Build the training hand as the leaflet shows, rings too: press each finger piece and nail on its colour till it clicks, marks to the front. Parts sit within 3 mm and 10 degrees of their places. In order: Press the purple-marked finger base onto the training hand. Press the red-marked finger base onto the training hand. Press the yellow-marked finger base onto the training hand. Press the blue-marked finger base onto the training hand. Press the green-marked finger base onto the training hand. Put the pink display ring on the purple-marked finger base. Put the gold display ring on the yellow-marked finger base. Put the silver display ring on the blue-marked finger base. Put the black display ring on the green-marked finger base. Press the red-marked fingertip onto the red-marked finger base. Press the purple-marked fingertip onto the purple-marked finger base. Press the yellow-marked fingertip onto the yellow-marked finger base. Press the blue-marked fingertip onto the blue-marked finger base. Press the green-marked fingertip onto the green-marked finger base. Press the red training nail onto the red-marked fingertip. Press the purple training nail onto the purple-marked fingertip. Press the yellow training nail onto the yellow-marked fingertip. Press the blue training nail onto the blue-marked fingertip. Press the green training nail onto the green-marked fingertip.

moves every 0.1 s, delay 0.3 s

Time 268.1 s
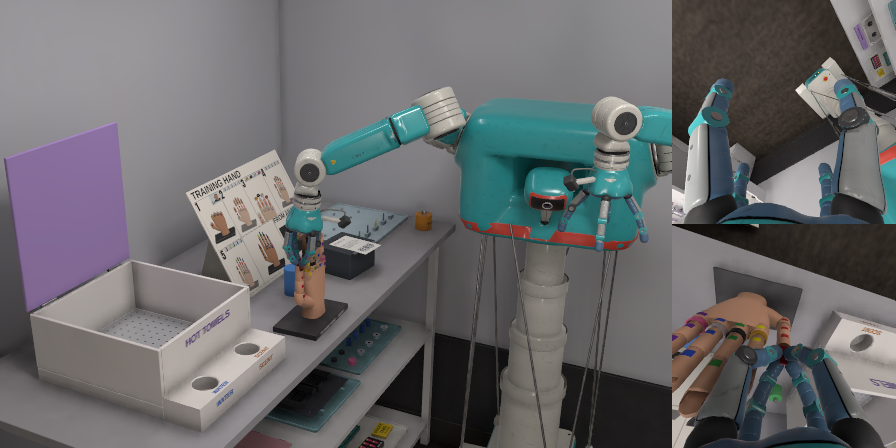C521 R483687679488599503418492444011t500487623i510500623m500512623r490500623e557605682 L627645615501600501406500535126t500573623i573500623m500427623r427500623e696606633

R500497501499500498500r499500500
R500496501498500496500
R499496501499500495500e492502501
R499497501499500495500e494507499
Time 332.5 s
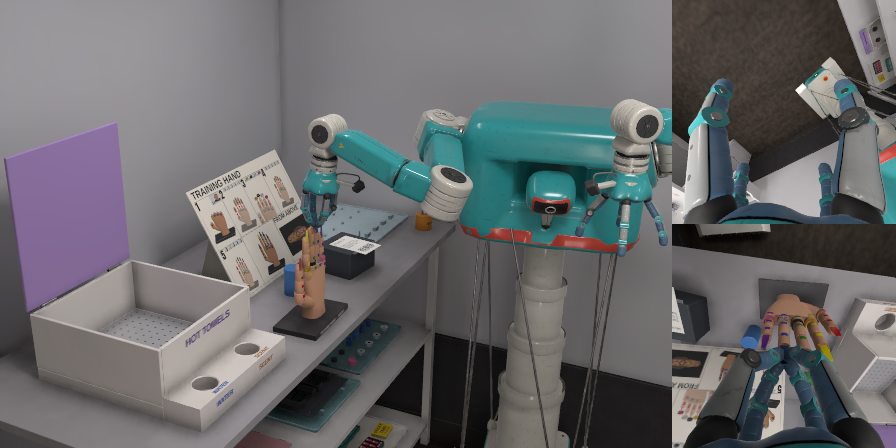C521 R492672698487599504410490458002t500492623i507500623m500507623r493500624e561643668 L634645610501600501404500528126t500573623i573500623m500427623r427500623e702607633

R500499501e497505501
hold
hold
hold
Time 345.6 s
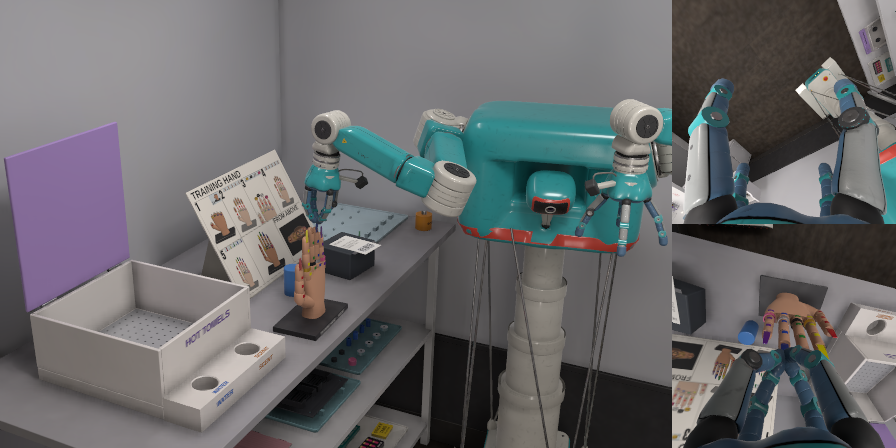C521 R493670698485599503414488450000t500494622i507500623m500507623r495500622e563642668 L634645610501600501404500528126t500573623i573500623m500427623r427500623e702606633

R499499501498500496500i476501482m501478485e495485499
R499499502498500496500i476501482m502478485
Ri476501482m502478485e495492500
Ri476501482m502478485
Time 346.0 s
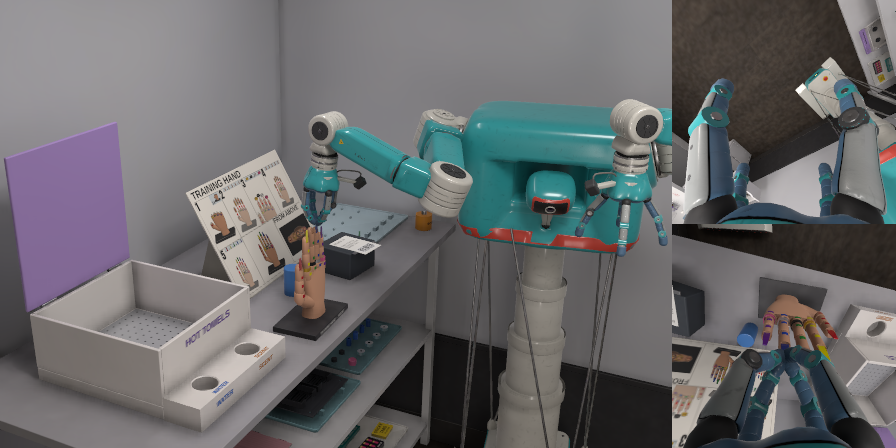C521 R492671698487599501414489450000t500494622i507500623m500507623r495500622e561642668 L634645610501600501404500528126t500573623i573500623m500427623r427500623e702606633

Ri476501482m502478485
R500499501i476501482m502478485
Ri476501482m502478485
Ri476501482m502478485
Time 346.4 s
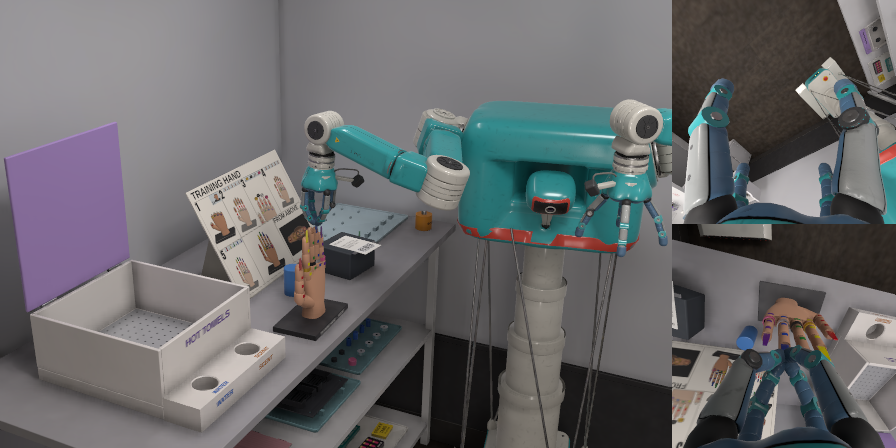C521 R492671698491600500414492450000t500494622i507500623m500507623r495500622e559638668 L634645610501600501404500528126t500573623i573500623m500427623r427500623e702607633

Ri476501482m502478485e503494499
R500500501i476501482m502478485e504488499
Ri476501482m502478485e504490499
R500501501i476501482m502478485
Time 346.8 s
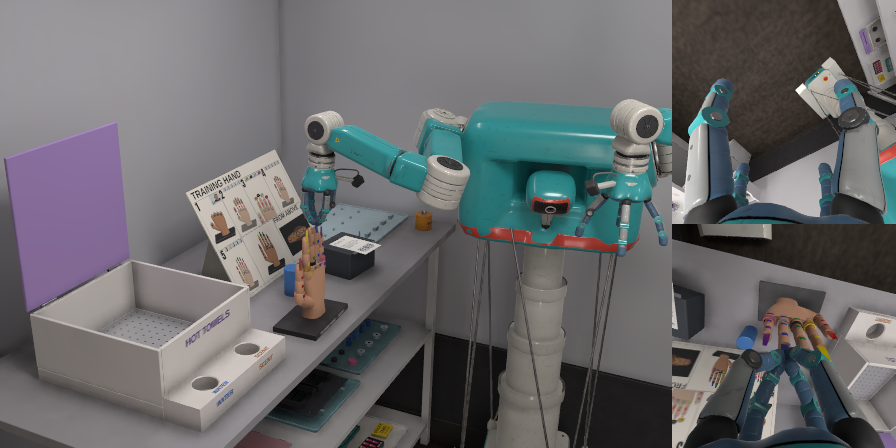C521 R492671698491600500414492450000t500494622i507500623m500507623r495500622e560638668 L634645610501600501404500528126t500573623i573500623m500427623r427500623e702606633

Ri476501482m502478485
R500499501t501514490i473501479m502476482r522500483
Rt501515490i472501478m502474481r523500482
Ri472501478m502474481
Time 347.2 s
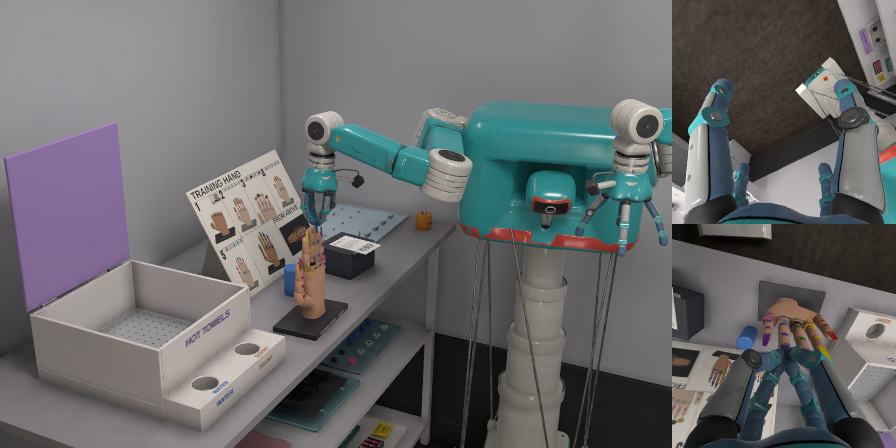C521 R492671698491600500414492450000t500494622i507500623m500507623r495500622e561634667 L634645610501600500404500528126t500573623i573500623m500427623r427500623e702606633

Ri472501478m502474480
Rt501515490i472501478m502474480
Rt501515490i472501478m502474480
Rt500511493i478501484m501480486r518500487
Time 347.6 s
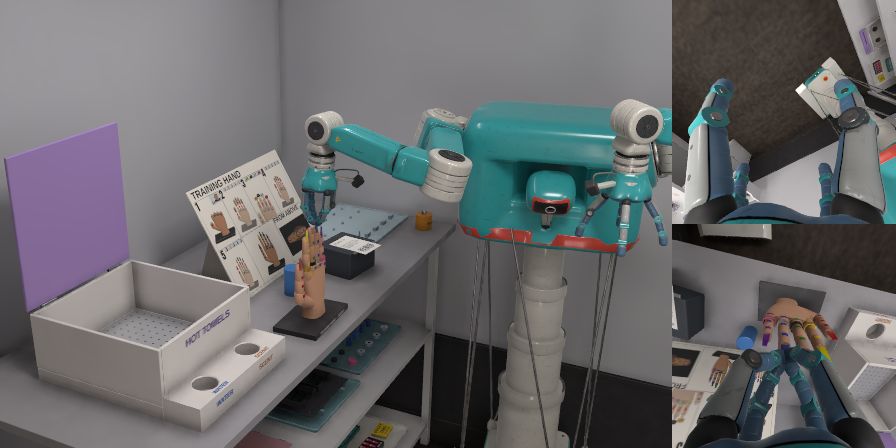C521 R492671698491600500414492450000t500495622i507500623m500507623r495500622e561634667 L634645610501600501404500528126t500573623i573500623m500427623r427500623e702607633

Rt500504498i492500496m501493496r507500496
Rt500499500i501500500m500501500r499500500
Rt500498500i502500500m500502500r498500500
Rt500497500i503500500m500503500r497500500
Rt500497499i503500499m500503499r497500499
hold
Rt500499500r498500500
Rt500498501i502500500r497500501
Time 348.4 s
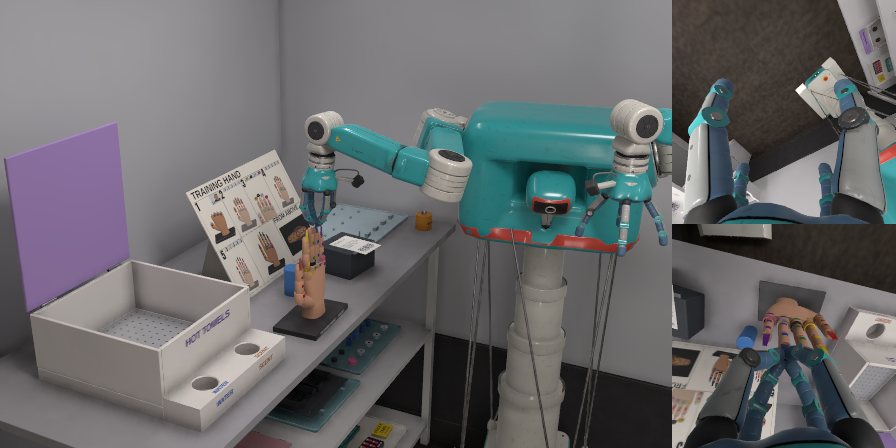C521 R492671698491600500414492450004t500492622i510500624m500510623r493500622e561634667 L634645610501600501404500528126t500573623i573500623m500427623r427500623e702607633

Rt500498501m500501501r497500501
Rt500498501m500501501r497500501
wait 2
R500498501500499497500t500499500e496495500
R500497500500499495500e495487500
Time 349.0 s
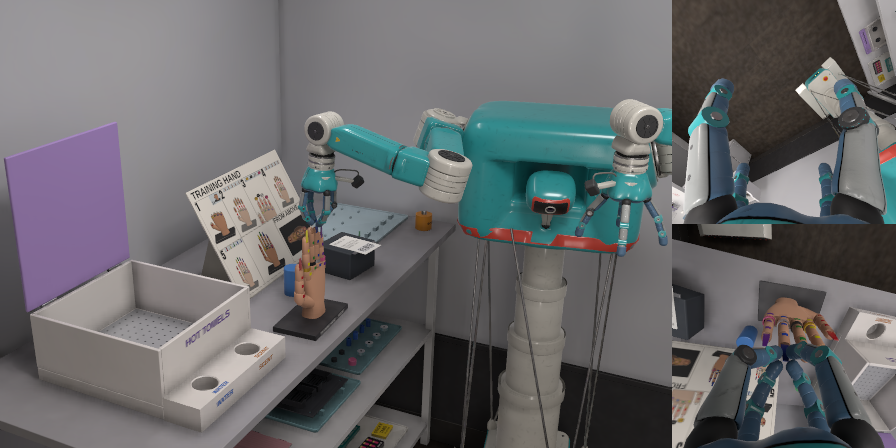C521 R492671698491600500414492450010t500488622i513500623m500512623r489500622e561634667 L634645610501600501404500528126t500573623i573500623m500427623r427500623e702607633

R500497500500500494500
R500498500500500495500e493489501
R500499500500500497500e496491501
hold
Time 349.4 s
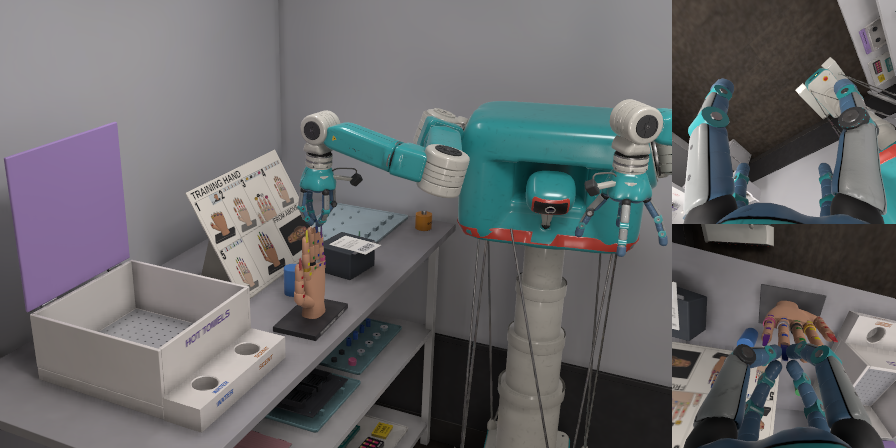C521 R492671698494600500414495450012t500487623i513500623m500513623r488500623e559632667 L634645610501600501404500528126t500573623i573500623m500427623r427500623e702607633

hold
hold
Rt500503500i496500500m500496500r503500500
Rt500504500m500495500r504500500
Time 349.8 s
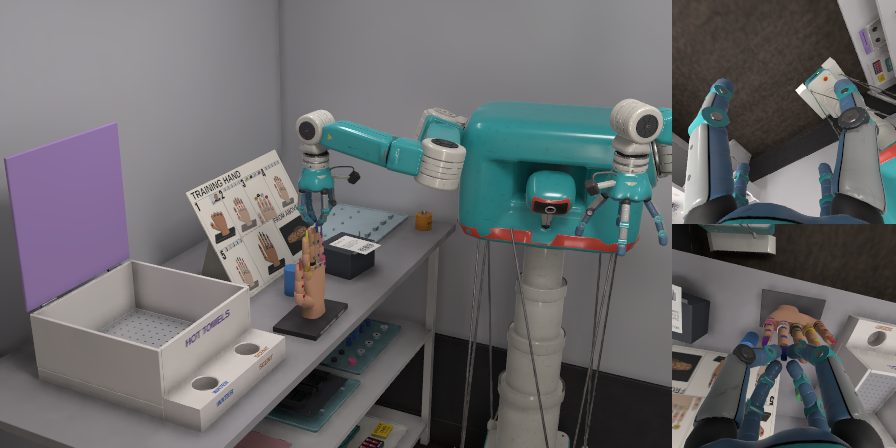C521 R492671698500600500414500450012t500487623i513500623m500513623r488500623e558628668 L634645610501600501404500528126t500573623i573500623m500427623r427500623e702606633

Rt500504500i496500500m500495500
Rt500504500i495500500m500494500r504500500
Rt500504500i495500500m500494500r504500500
Rt500501500i495500500m500499499r505500500
Rt500499500i499500500r505500500
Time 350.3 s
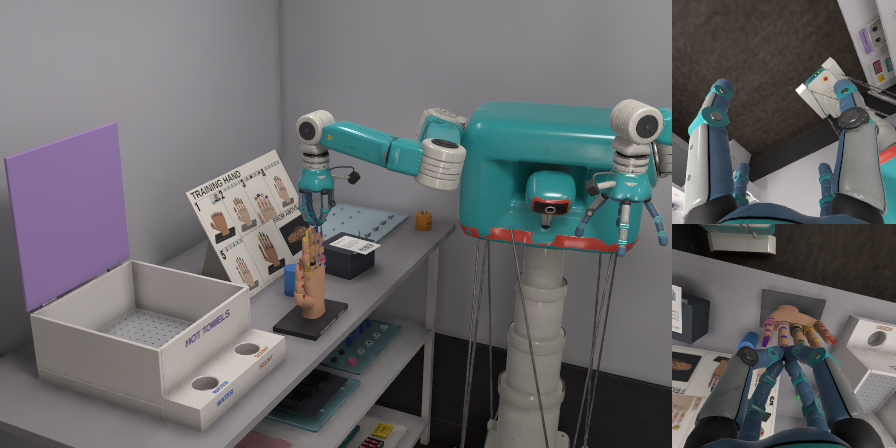C521 R492671698500600500414500450006t500490623i510500623m500509623r490500623e558628668 L634645610501600501404500528126t500573623i573500623m500427623r427500623e702607633

R500499501t500505497i493500496m500491495r506500496
Rt500512494i484500490m500481490r514500491
Rt500517489i477500483m500474483r521500483
Rt500517489i476500482m500473481r523500482
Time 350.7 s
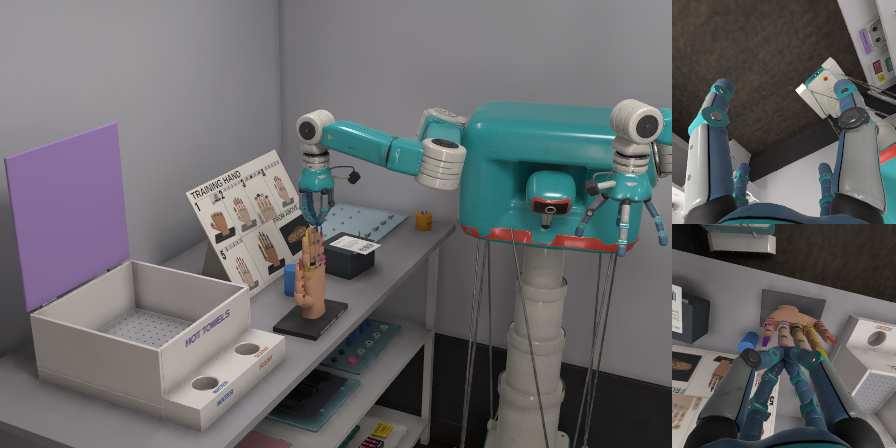C521 R492671698500600500414500450005t500491624i508500624m500509624r492500624e558628668 L634645610501600501404500528126t500573623i573500623m500427623r427500623e702607633

Ri477500483r522500483
Ri478500484r522500484
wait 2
R500499501t500520486i473500479m500469475r526500479
R500501501t500521485i472500477m500468473r527500477
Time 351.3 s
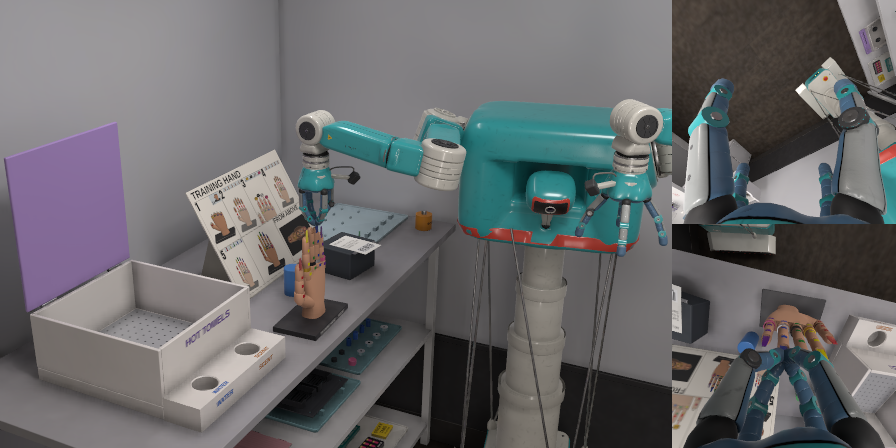C521 R492671698500600500414500450001t500493623i506500623m500507624r494500622e558628668 L634645610501600501404500528126t500573623i573500623m500427623r427500623e702607633

R500502501501501500500
R500503501m500468473
R500504501
R500505501
R500507501
R500508501500500499500
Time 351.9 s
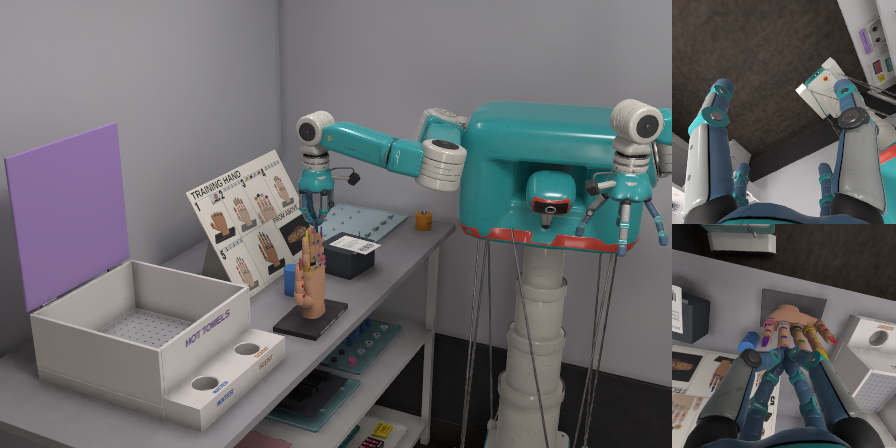C521 R492671698499600501413500450000t500493622i505500622m500507623r495500622e558629668 L634645610500600501404500528126t500573623i573500623m500427623r427500623e702607633

R500509502i473500479m499467473r527500478
R500510502
R499500501500500500500i472500476m500468474r528500477
hold
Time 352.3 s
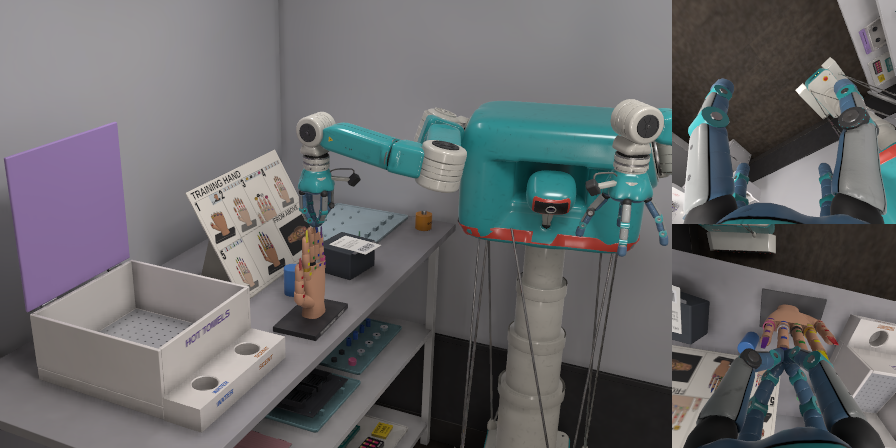C521 R492672698499600501413500450000t500493622i505500622m500507623r495500622e558629668 L635645610500600500404500528126t500573623i573500623m500427623r427500623e702607633

hold
hold
hold
hold
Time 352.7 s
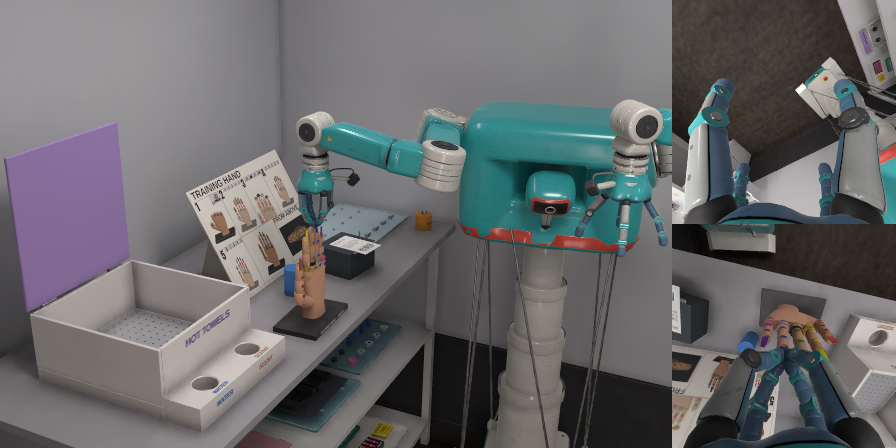C521 R492671698499600500413499450000t500493622i505500622m500507623r494500622e558629668 L634645610501600501404500528126t500573623i573500623m500427623r427500623e702607633

R500500501500500499500
R500498501
R500495502
hold
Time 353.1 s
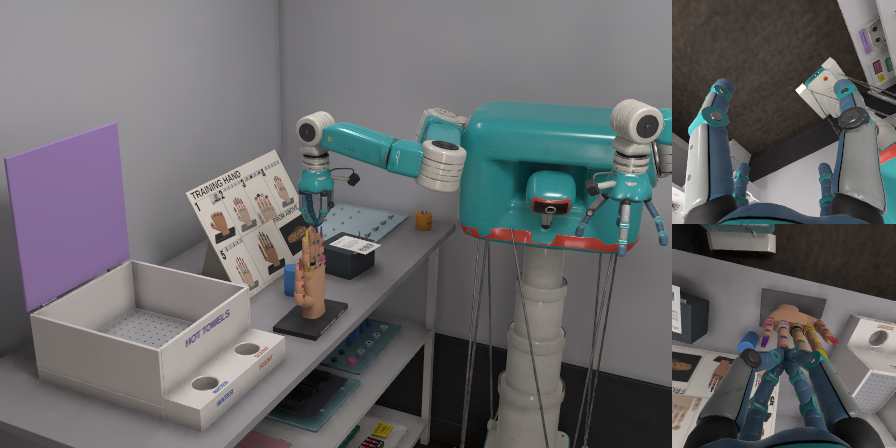C521 R492671698499600501413499450000t500493622i505500622m500507624r494500622e558629668 L634645610501600501404500528126t500573623i573500623m500427623r427500623e702607633

hold
hold
R500494501
R501493501
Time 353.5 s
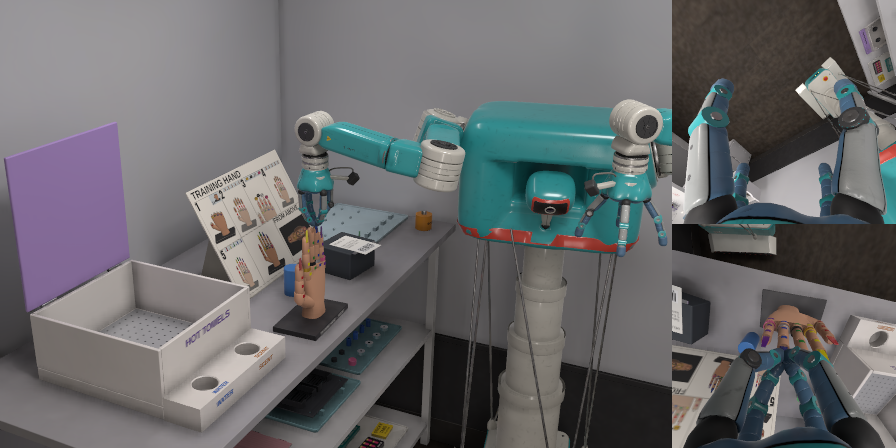C521 R492671698500600501413500450000t500493622i505500622m500507624r494500622e557629668 L634645610501600501404500528126t500573623i573500623m500427623r427500623e702607633

hold
hold
hold
R500499501
hold
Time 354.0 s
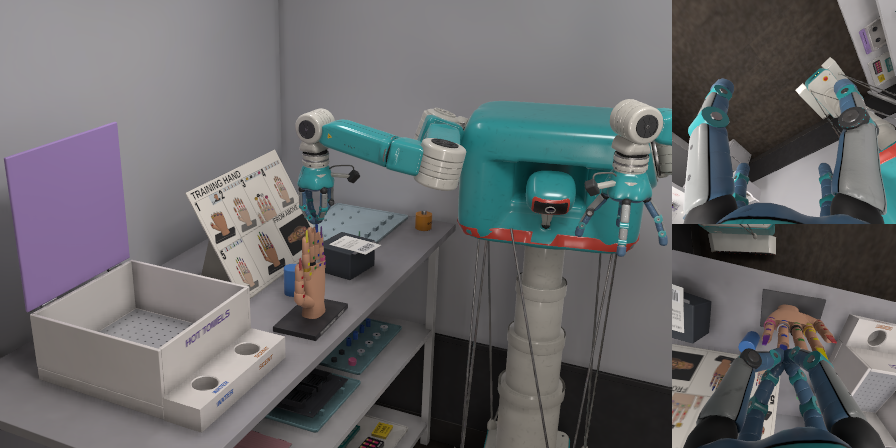C521 R492670698500600500413500450000t500493622i505500622m500507624r494500622e558628668 L634645610501600500404500528126t500573623i573500623m500427623r427500623e702606633

R500497501
R500496501
hold
hold
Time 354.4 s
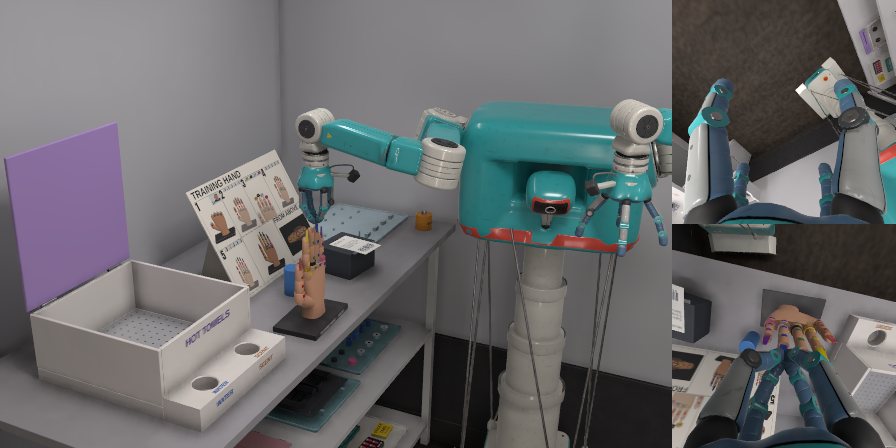C521 R492670698500600501413500450000t500493622i505500622m500507624r494500622e557628668 L634645610501600501404500528126t500573623i573500623m500427623r427500623e702607633

hold
R500497501i473500477r528500476e502494500
R500496501e503490500
Re501496500
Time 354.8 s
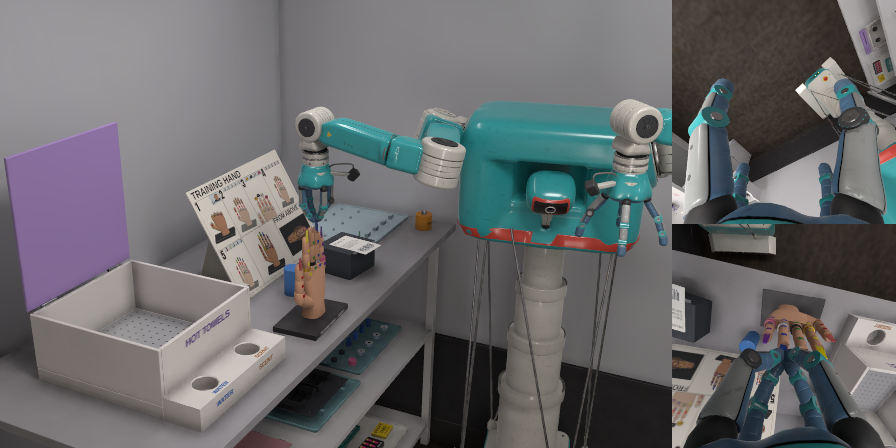C521 R492669698500600500413500450000t500493622i505500622m500507623r494500622e557627668 L634645610501600501404500528126t500573623i573500623m500427623r427500623e702607633

hold
hold
hold
R501493501
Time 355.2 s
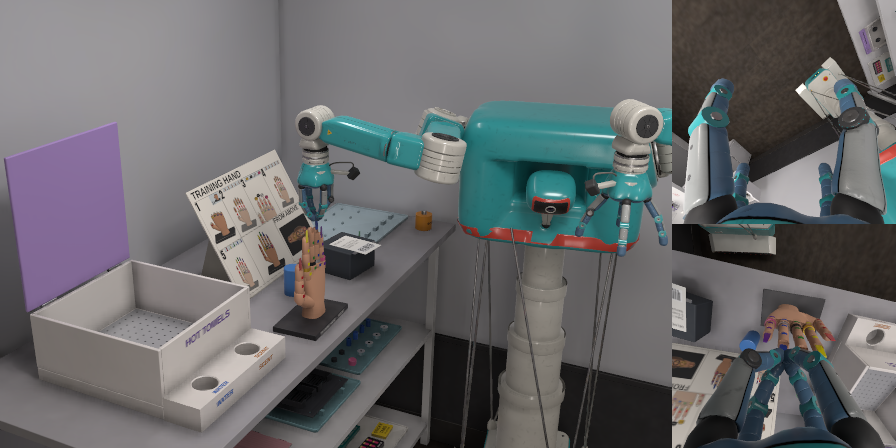C521 R492668698500600501413500450000t500493622i505500622m500507623r494500622e558625668 L634645610501600500404500528126t500573623i573500623m500427623r427500623e702606633

R501488501
R500488501
R500491501
R500495501
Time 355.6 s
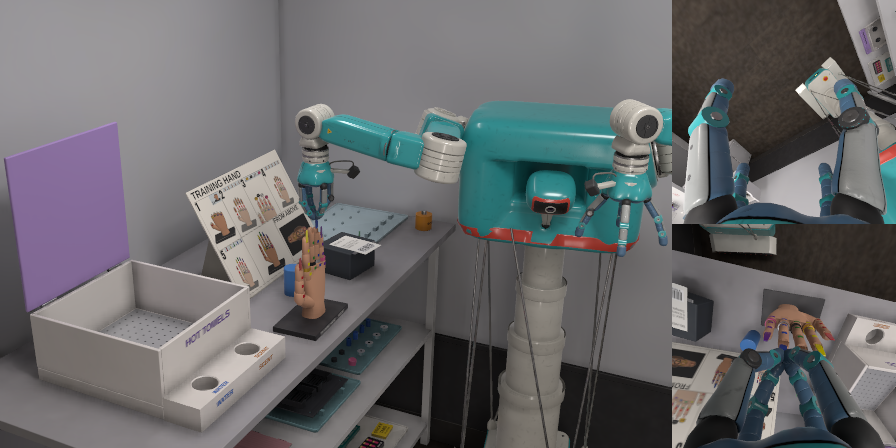C521 R492667698500600501413500450000t500493622i505500622m500507623r494500622e558625668 L634645610501600501404500528126t500573623i573500623m500427623r427500623e702606633

hold
hold
hold
hold
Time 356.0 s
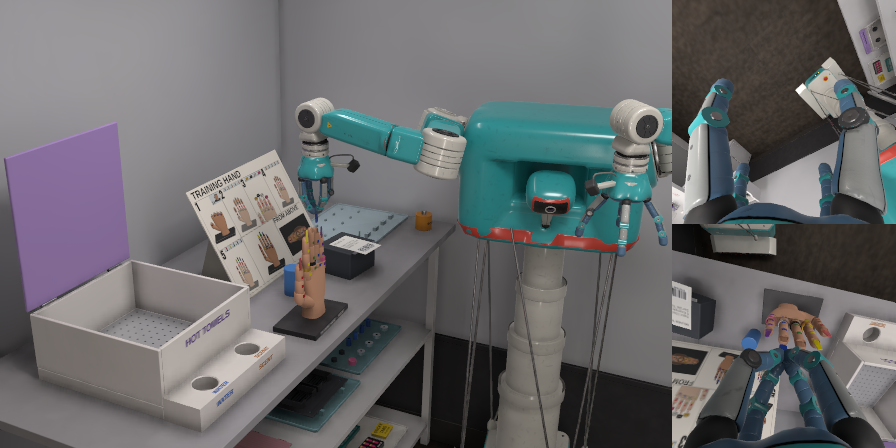C521 R492664698500600500413500450000t500493622i505500622m500507623r494500622e557623668 L634645610501600501404500528126t500573623i573500623m500427623r427500623e702606633

hold
Re498511499
Re496519498
R501499501500499501500e497521499
R502499501501498502500e501519499
R503499500502497504500e507514499
R503500500502496504500
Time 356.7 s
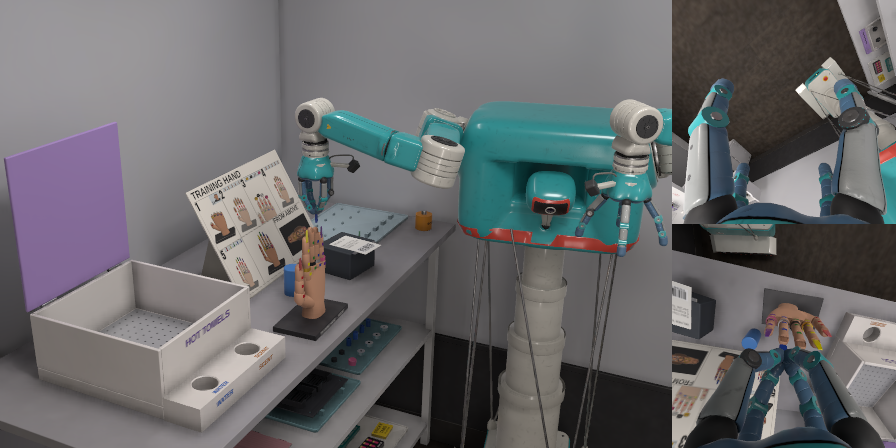C521 R492664698500600501413500450000t500493622i505500622m500507623r494500622e556627668 L634645610501600501404500528126t500573623i573500623m500427623r427500623e702607633

R503500500502496504500
R502500500502496505500i473500478m499468474r529500475
R503500500501497504500
R502499500501498503500
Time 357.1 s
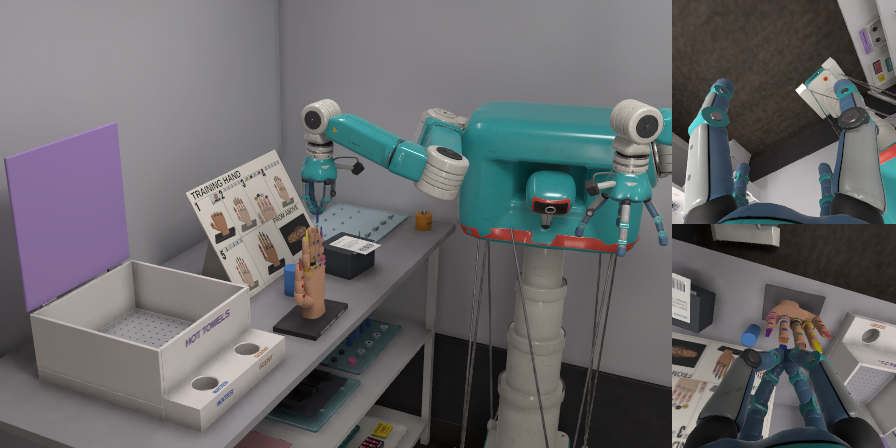C521 R493664698494600503416497446000t500493622i505500622m500507623r494500622e559633667 L634645610501600501404500528126t500573623i573500623m500427623r427500623e702607633

Re502507500
Re496512501
Re492516502
Re492517502
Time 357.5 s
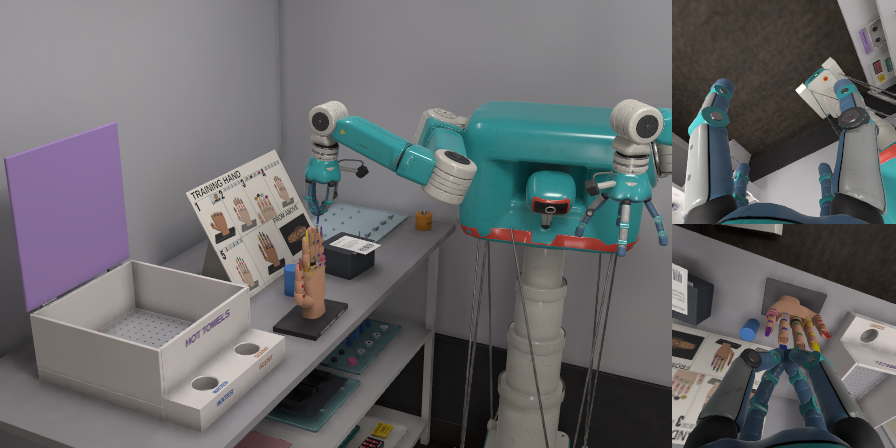C521 R494664697489599505419494442000t500493622i505500622m500507624r494500622e562635667 L634645610501600501404500528126t500573623i573500623m500427623r427500623e702607633

R502500501500498501500
R503500500501497503500e509502500
R502500500501498503500
R501502501
